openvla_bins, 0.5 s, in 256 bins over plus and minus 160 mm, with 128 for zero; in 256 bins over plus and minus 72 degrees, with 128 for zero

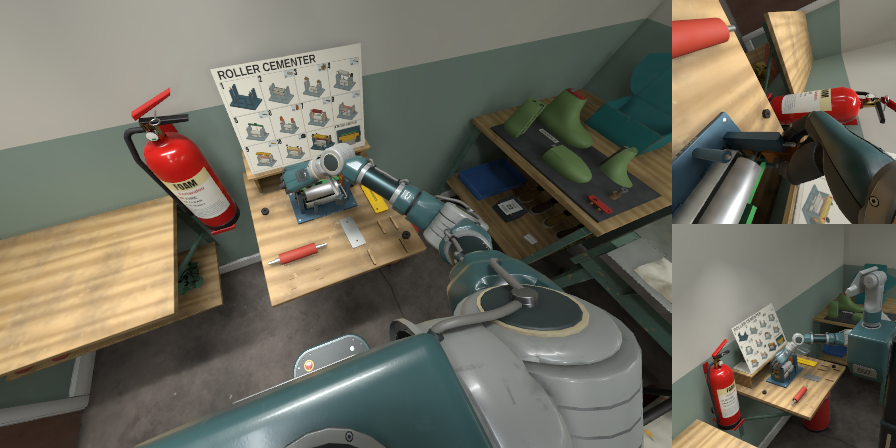R -130 -122 744, -22 -1 97, -93 32 -21, 16, tips 15 33 124, 21 64 125, 5 65 125, -13 60 122, -28 62 109. Base. Head -19 59. Camera 689, 0 -51 -86

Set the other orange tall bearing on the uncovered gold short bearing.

128 133 137 128 128 128 4 128 129 129 128 127 128 128 128 128 129 126 127 128 128 128 128 128 128 128 128
